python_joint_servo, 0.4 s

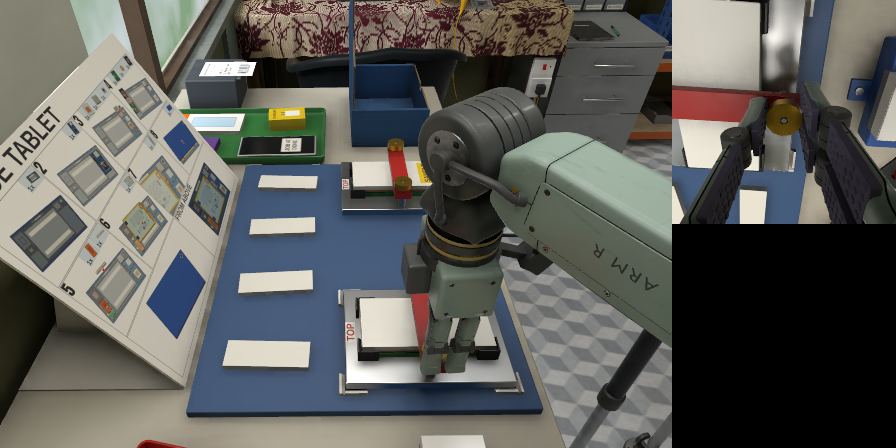R joints -57 100 77 125 74 94 122, 602 -45 897, 0 0 -100, 21 98 0, 25. Torso joints 618. Camera 792 234 1333, -20 -74 -64, -96 27 -1
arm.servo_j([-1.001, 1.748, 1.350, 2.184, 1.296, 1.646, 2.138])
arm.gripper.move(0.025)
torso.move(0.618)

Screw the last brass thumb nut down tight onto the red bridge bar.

arm.servo_j([-0.999, 1.723, 1.337, 2.189, 1.315, 1.668, 2.365])
arm.gripper.move(0.013)
